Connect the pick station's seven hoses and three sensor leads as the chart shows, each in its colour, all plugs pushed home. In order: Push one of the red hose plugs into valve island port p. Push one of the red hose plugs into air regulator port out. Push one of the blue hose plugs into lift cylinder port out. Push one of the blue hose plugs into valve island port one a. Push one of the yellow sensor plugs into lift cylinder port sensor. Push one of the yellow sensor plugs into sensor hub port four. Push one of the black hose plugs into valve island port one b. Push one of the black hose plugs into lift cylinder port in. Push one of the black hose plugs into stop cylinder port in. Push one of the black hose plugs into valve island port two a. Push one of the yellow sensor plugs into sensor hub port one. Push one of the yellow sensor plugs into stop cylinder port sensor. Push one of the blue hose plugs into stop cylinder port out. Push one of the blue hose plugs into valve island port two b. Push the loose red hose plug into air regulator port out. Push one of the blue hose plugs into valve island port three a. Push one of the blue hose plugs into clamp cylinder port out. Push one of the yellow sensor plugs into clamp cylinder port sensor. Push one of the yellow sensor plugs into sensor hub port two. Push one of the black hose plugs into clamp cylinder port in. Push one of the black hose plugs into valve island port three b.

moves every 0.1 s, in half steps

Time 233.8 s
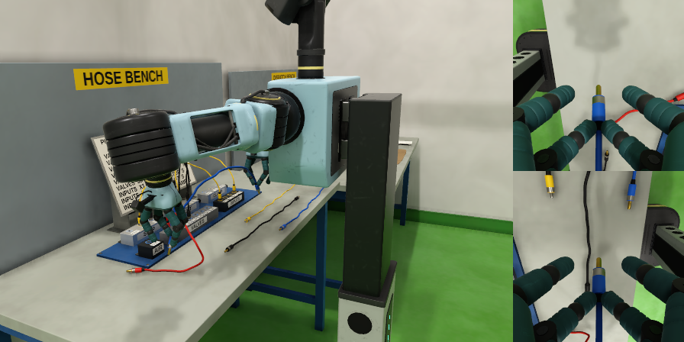C515 R501595583496600492590500456040t519471631i519528631m481510632r481491632e572527618 L447595472505599511410500544040t519528631i519472631m481491632r481510633e460526392

B518446500
B519441499
B520439499
B520439500
B519443500
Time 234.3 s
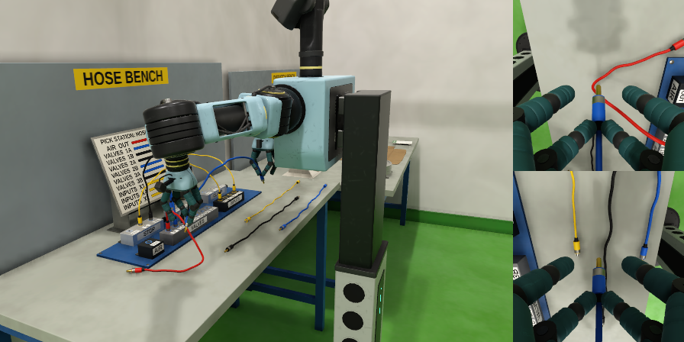C515 R506595617496600491590500456040t519471631i519528631m481510632r481491632e576527649 L451595505505599510410500544040t519528631i519472631m481491632r481510633e464526422

B517449500
B514458500
B511468500
B506481500
hold
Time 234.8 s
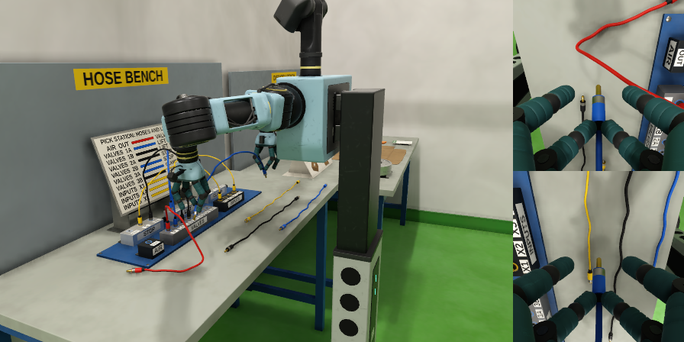C515 R508596635495599491590500456040t519471631i519528631m481510632r481491632e579526669 L454595524505599510410500544040t519528631i519472631m481491632r481510633e467526443

hold
hold
L501500498
hold
hold
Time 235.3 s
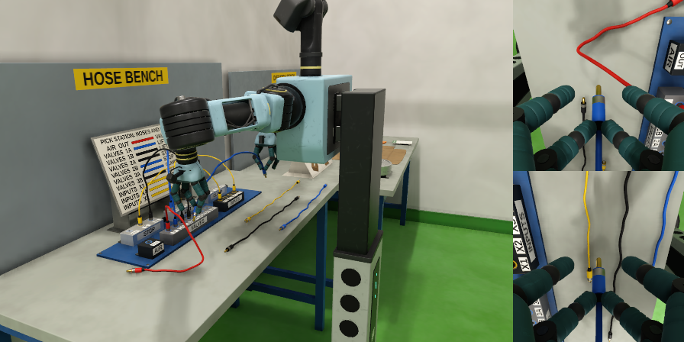C515 R508595634496600492590500456040t519471631i519528631m481510632r481491632e579527669 L453595522505599510410500544040t519528631i519472631m481491632r481510633e467526443

hold
hold
hold
hold
hold
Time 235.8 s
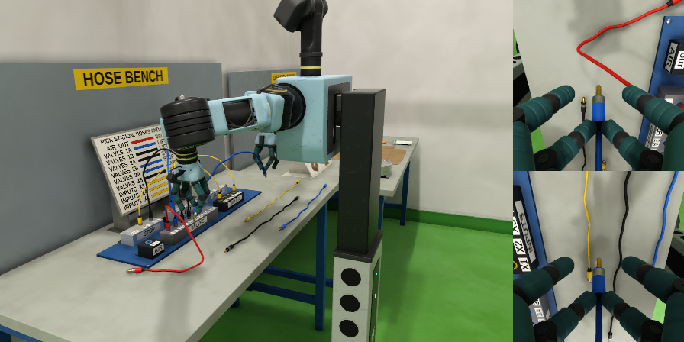C515 R508595634496600492590500456040t519471631i519528631m481510632r481491632e579527669 L453595522505599510410500544040t519528631i519472631m481491632r481510633e467526443

hold
R492486494504502498500 L499488502503492500500
R480472486508504496500 L493478502504482498500
R462454477514506493500 L478474505508468496500
R449446471518508491500 L461478509511458496500
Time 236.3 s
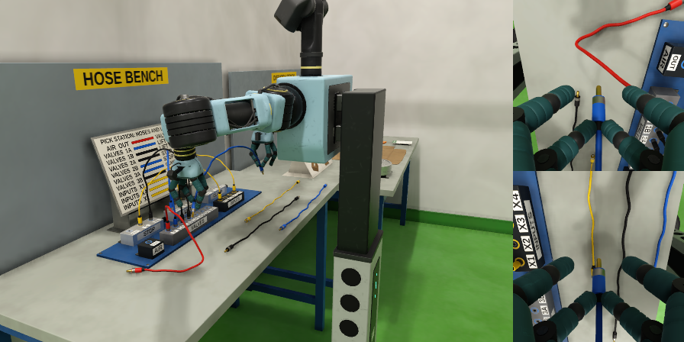C515 R504590632498600497589500454040t519471631i519528631m481510632r481491632e573525671 L451592523504599514405500533040t519528631i519472631m481491632r481510633e468526442

R437442464520510488500 L438486519513448497500
R429440460523512488500 L420496528513440497500
R425440456524512486500 L404506538513436500500
R422442454526512485500e349448456 L394514547514436501500
R420446452526512485500e355450440 L386524557513438503500
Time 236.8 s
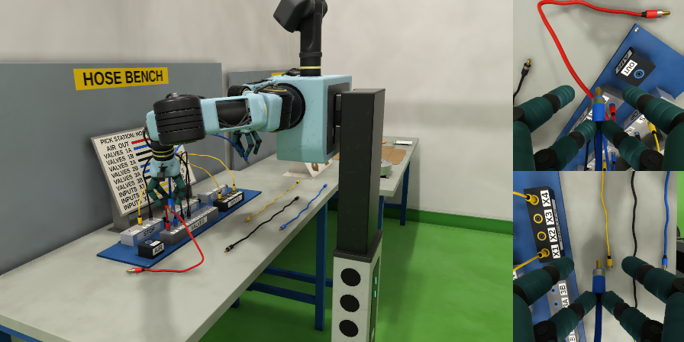C515 R488578624510598514585499447040t519471631i519528631m481510632r481491632e542516668 L432593531498597523401501488040t519528631i519472631m481491632r481510633e463525447

R422450454526512485500 L383532564512440505500e439494571
R423454455526512485500 L385540571511446506500
R425460456523512485500 L387546575509452505500
R429466457523512485500e403466404 L393556580508458506500
R432472460521510487500e417456396 L400562581508464506500
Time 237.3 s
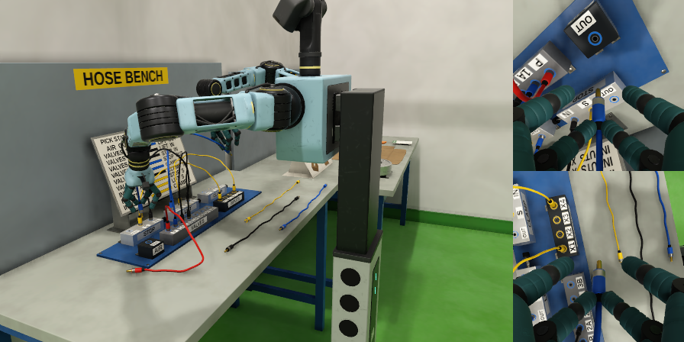C515 R471568614524592530579499439040t519471631i519528631m481510632r481491632e516508651 L406603547487596526412501453040t519528631i519472631m481491632r481510633e449526465

R441478465519510487500e433458399 L418568575505474507500
R449484471516508490500e448470408 L435568563503482505500
R465488479511506493500e463484431 L458560548
R477494487508502496500e477490450 L475548534
Re489494473 L490528518502498504500
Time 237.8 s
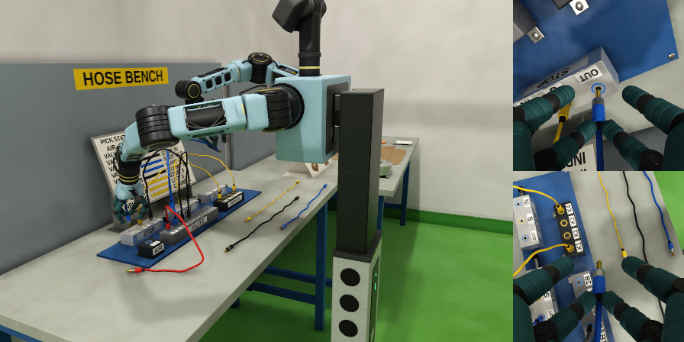C515 R461566609533587538576500435040t519471631i519528631m481510632r481491632e505501633 L394616558483595526417501444040t519528631i519472631m481491632r481510633e443533484

R498498499502500501500 L499512507
hold
hold
R504500501
hold
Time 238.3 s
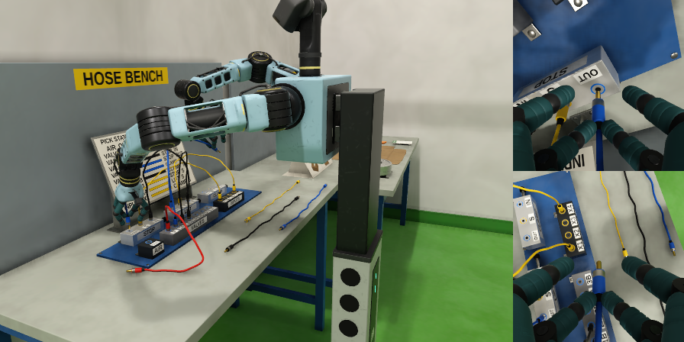C515 R461566609532587538576500435040t519471631i519528631m481510632r481491632e504501631 L394617558482595527417500444040t519528631i519472631m481491632r481510633e443534485

hold
L505498504
hold
hold
L504496501
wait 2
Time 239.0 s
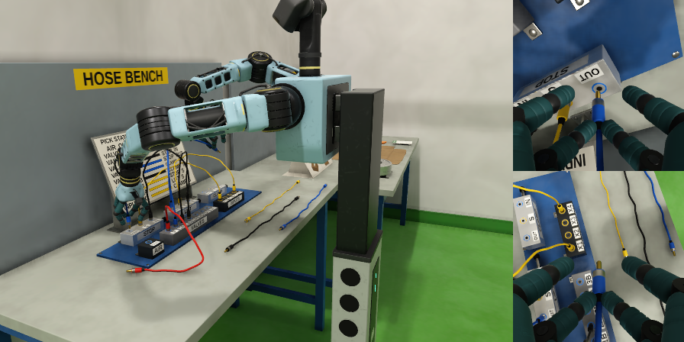C515 R461566609532587538576500435040t519471631i519528631m481510632r481491632e505501632 L394617559482595527417500444040t519528631i519472631m481491632r481510633e443534485

L503498500
L503500500
L501506498
L501508498
L500508500
L500506503
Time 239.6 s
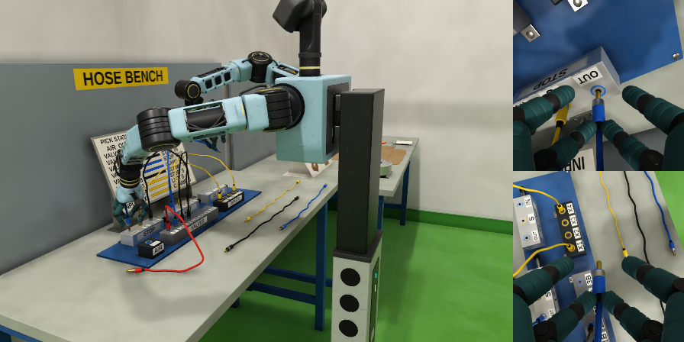C515 R461566609532587538576500435040t519471631i519528631m481510632r481491632e505501632 L394618559482595527417500444040t519528631i519472631m481491632r481510633e443535485

L501504506
L501504506
L501504506
L499504504
L502504501
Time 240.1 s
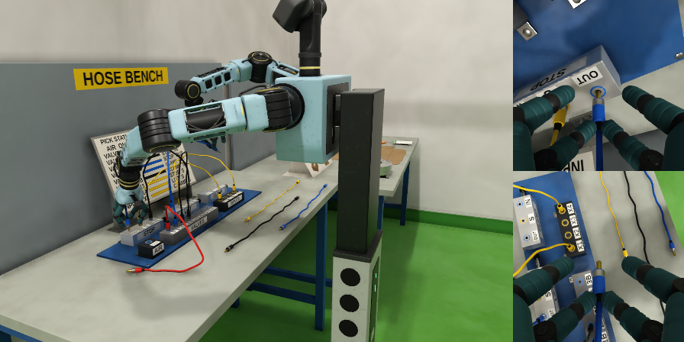C515 R461566609532587538576500435040t519471631i519528631m481510632r481491632e505501632 L393620560482595527417500444040t519528631i519472631m481491632r481510633e443536487

hold
L506502499
hold
hold
L503500500
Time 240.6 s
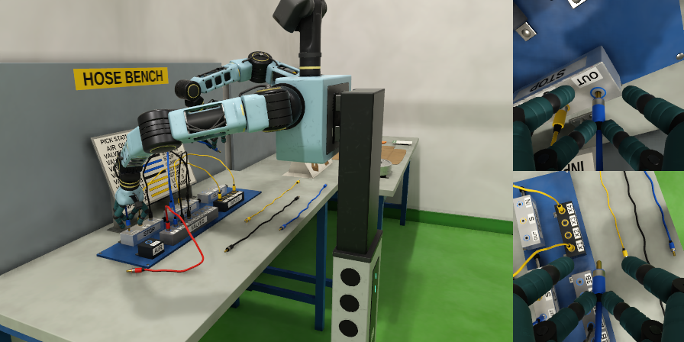C515 R461566609532587538576500435040t519471631i519528631m481510632r481491632e505501632 L393620560482595527417500444040t519528631i519472631m481491632r481510633e443536487

hold
hold
hold
L504502498
L507506498
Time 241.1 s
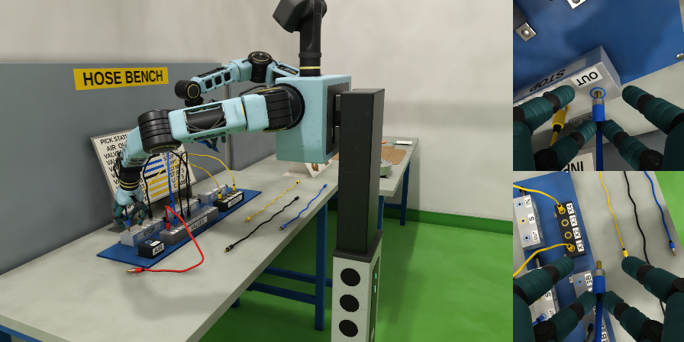C515 R461566609532587538576500435040t519471631i519528631m481510632r481491632e504501632 L393620559482595527417500444040t519528631i519472631m481491632r481510633e443536487

L507508498
L508510496
L505512497
L504516498
L501518498
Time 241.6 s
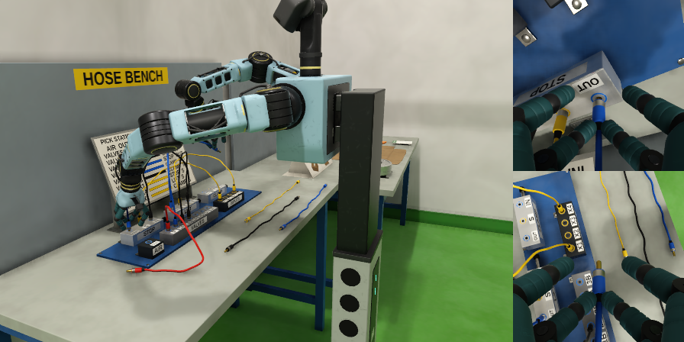C515 R461566609532587538576500435040t519471631i519528631m481510632r481491632e504501632 L394622559482594527417500444040t519528631i519472631m481491632r481510632e443537486

L503516500
L503518500
L503522500
L503524500
L504528498m500503498r500496498
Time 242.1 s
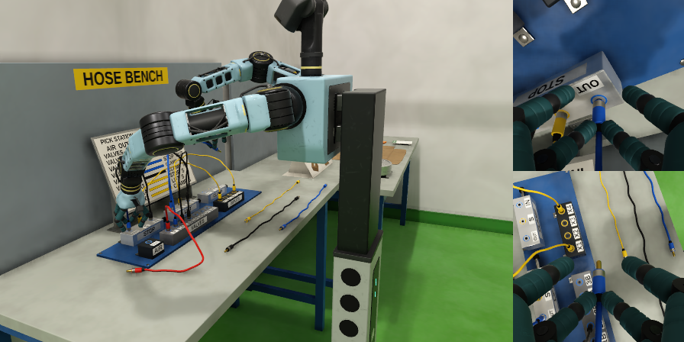C515 R462565609532587538576500435040t519471631i519528631m481510632r481491632e504501632 L394623559481594528417500444040t519528631i519472631m481491632r481510632e443538487

L503530497m500505497r500493496
L501526498m500508495r500490494
Lm500511494r500486493
Lm500514494r500485494
L503512500m500512497r500488497
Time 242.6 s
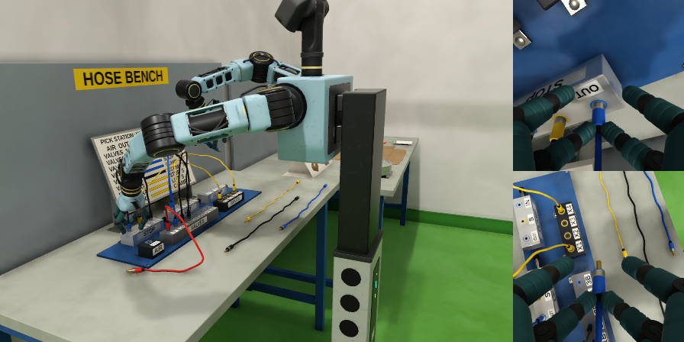C515 R462565609532587538576500435040t519471631i519528631m481510632r481491632e504501631 L394625559480594529418500443040t519528631i519472631m481491629r481510629e443539487

L504504498
L503496500
L501492498e496488507
L503492500m500505499r500494499e498490506
Lm500508498r500491498
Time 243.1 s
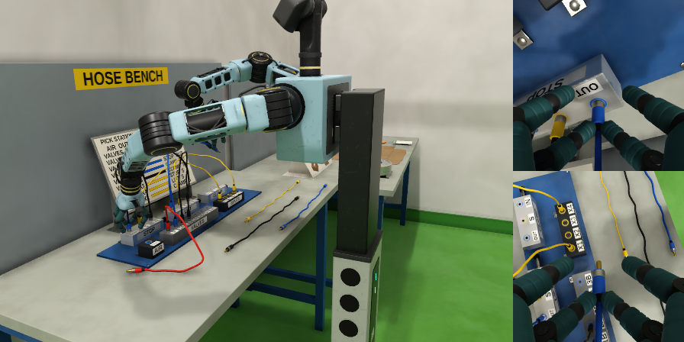C515 R461566609532587538576500435040t519471631i519528631m481510632r481491632e504501632 L394624559482594527417500444040t519528631i519472631m481490631r481510631e443537487

Lm500512496r500488496
Lm500515494r500484494
Lm500517492r500482492
Lt500495500i500506500m500502499r500498499
Li500510500r500498499
Lt500495500i500507500
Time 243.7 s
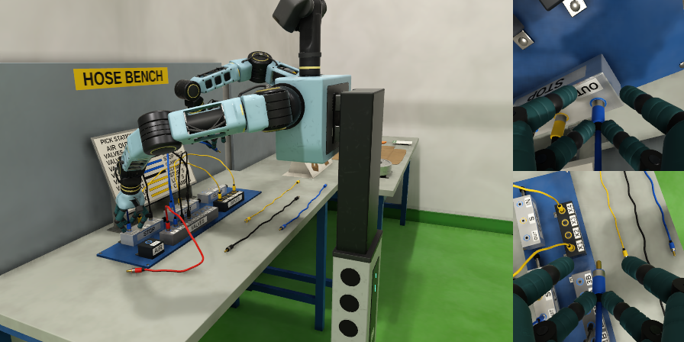C515 R461566609532587538576500435040t519471631i519528631m481510632r481491632e505500632 L394623559482595527417500444033t519525631i519476631m481489632r481510632e443537487

Lt500495500i500505500
L503496500t500495500i500503500
R502504504495506506500 L502486488496504499500m500492499r500508499
R501508506488514511500 L499472476491508498500m500491499r500509498
R499518507482524519500 L498458455484518494500t500499500m500490498
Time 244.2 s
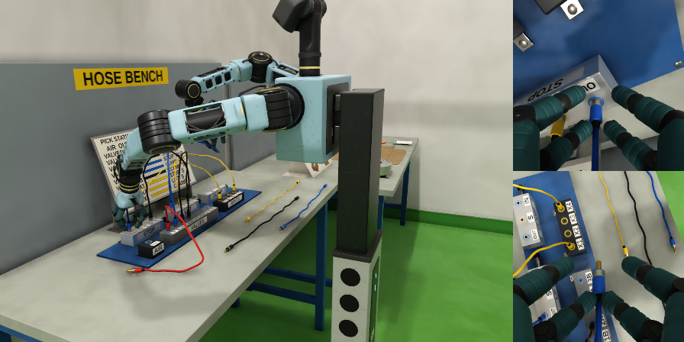C515 R461566609531588535574501432040t519471631i519528631m481510632r481491632e505501633 L394622557483595525416500445021t519519631i519481631m481485631r481515632e443536486

R497528503478530526500 L498448439478528492500m500496499r500504499
R493538499476534532500 L500446428472540490500m500499500r500501500
R491544495475536534500 L504448423465550489500m500502500
R488546493478536533500 L508456424462556489500
R488548490479534532500e524516537 L509464430461556491500m500501500
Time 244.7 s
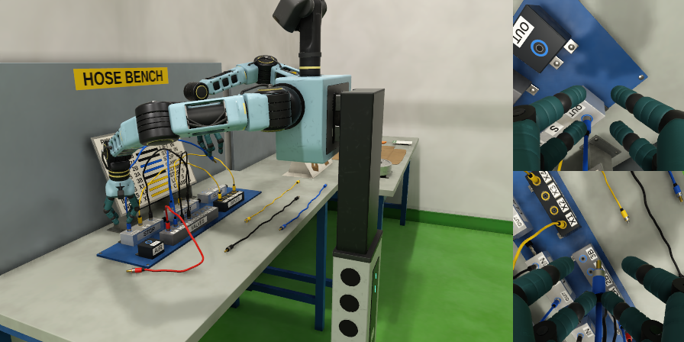C515 R458575608517598513555502416040t519471631i519528631m481510632r481491632e511504644 L394611542494599509404496472020t519518631i519482631m481481631r481519631e443530481

R487546487483532530500 L512472435458556494500e497474510
R489544485486530527500 L515476440457556498500
R490544484487530525500 L520480447457556501500
R491546485488528524500 L523486449458556504500
R490546484489526522500 L525490453458556507500
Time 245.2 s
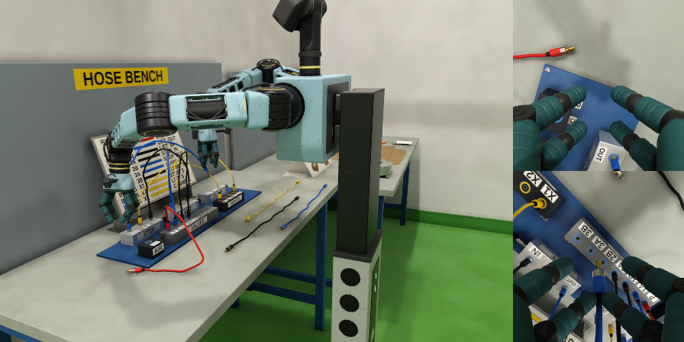C515 R455585605498600501533502406040t519471631i519528631m481510632r481491632e514507649 L397606529492598482401495515020t519518631i519482631m481482631r481519631e443525481

R489544485492524522500 L528492456458556510500
R490544484493524521500 L530496460459556513500
R491546485495522519500 L533498463459554515500e501482498
R491544485496522517500e489514494 L535502467461554519500e504488495
R490546487496522517500e488512490 L535504470461554522500e503506487
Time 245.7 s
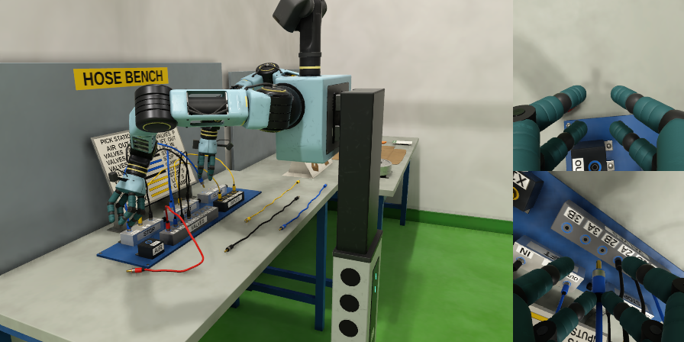C515 R452595602484599499516501401040t519471631i519528631m481510632r481491632e513511650 L402605519470587461416496555020t519518631i519482631m481482631r481519631e444522478

R492546488496520515500 L537508474464552525500e505526478
R492546488497520513500e493512496 L539512475466552529500e508540475
R492546488497518513500 L538514479469552531500e509542476
R493546489500518513500 L540518483472554534500e510544475
R494550492498516512500 L539524488475554537500e512552479
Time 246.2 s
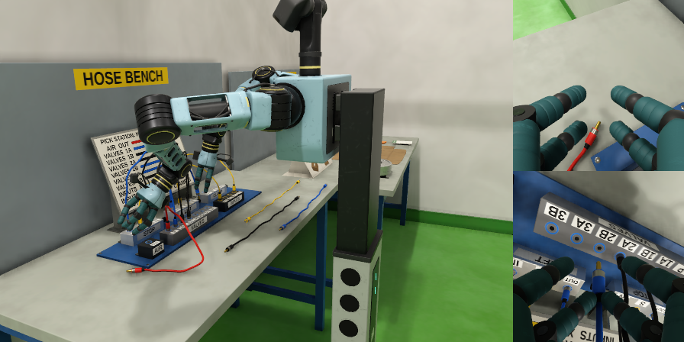C515 R449605599474597500501500400040t519471631i519528631m481510632r481491632e510514647 L409607514437567460445498584020t519518631i519482631m481482631r481519631e446528472

R495550493500516510500 L538528492477554538500e515560479
R494548495501514508500 L531528497482550537500e518560478
R495542496502510507500 L527528502488544534500e518556481
R496532499501508506500 L520524501491534526500e518546481
R500524500 L513518503495526519500e515534489
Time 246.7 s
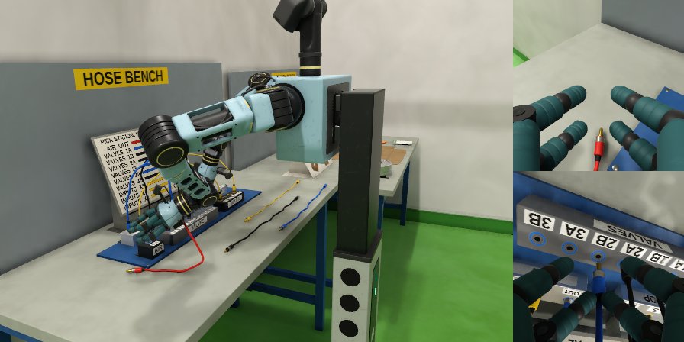C515 R447615598469595503491500400040t519471631i519528631m481510632r481491632e507520644 L414613514412543480478500597020t519518631i519482631m481482631r481518631e449540468

L509510502
R503506503
L503502500500502503500
hold
hold
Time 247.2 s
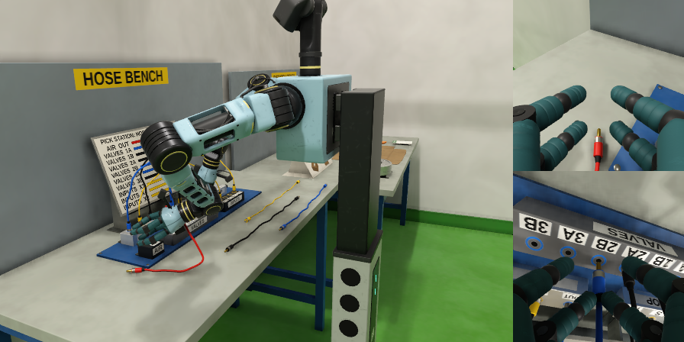C515 R447617598468595503490500400040t519471631i519528631m481510632r481491632e506521643 L415614514409539485484500599020t519518631i519482631m481482631r481518631e451543467

L502498501
hold
hold
hold
R504498501
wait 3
R502504501
R502510501
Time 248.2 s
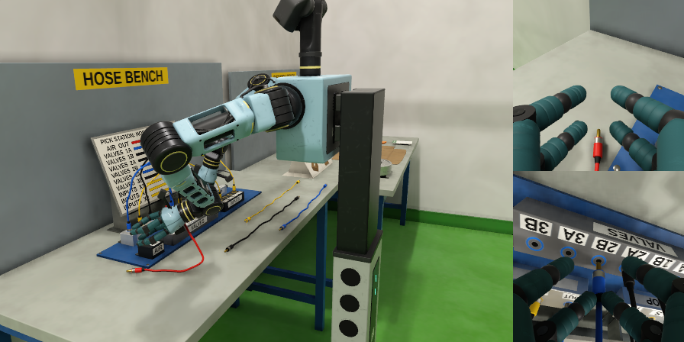C515 R447617598468595503490500400040t519471631i519528631m481510632r481491632e506521644 L415614514409539485484500599020t519518631i519482631m481482631r481518631e451543467

R502512501
R499508502
R497506500
R496504502
R497504500
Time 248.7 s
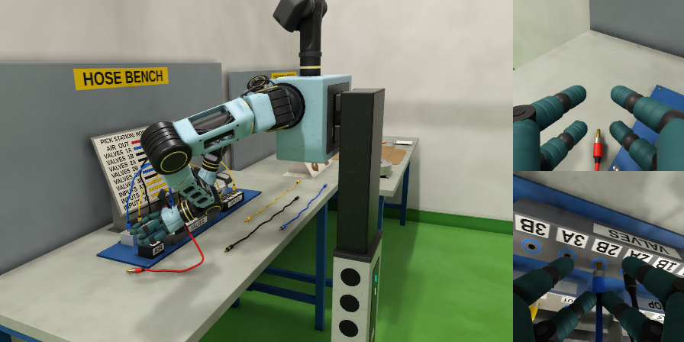C515 R446619598468595503490500400040t519471631i519528631m481510632r481491632e506523643 L415614514409539485484500599020t519518631i519482631m481482631r481518631e451543467

R497504500
R500506500
R503506500
hold
hold
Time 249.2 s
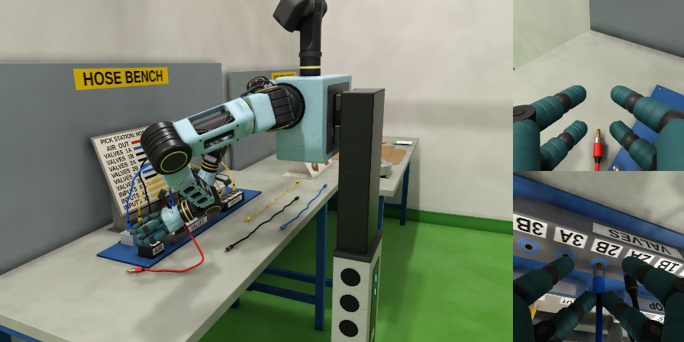C515 R446620598468595503490500400040t519471631i519528631m481510632r481491632e505524643 L415614514409539485484500599020t519518631i519482631m481482631r481518631e451543467

hold
hold
hold
hold
R504502501
R507506501
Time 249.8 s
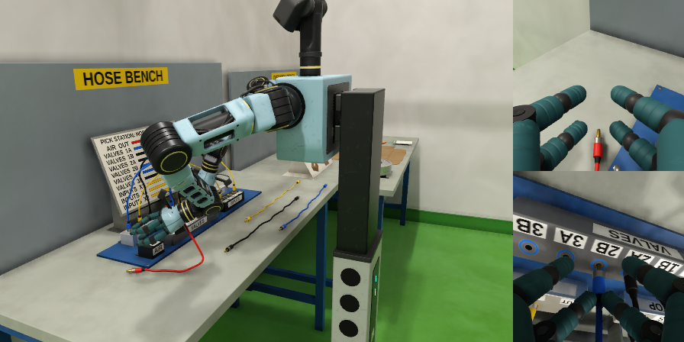C515 R446621598468595503490500400040t519471631i519528631m481510632r481491632e506524643 L415614514409539485484500599020t519518631i519482631m481482631r481518631e451543467

R509508502
R509510502
R507514501
R504518501500500500500
R503518500
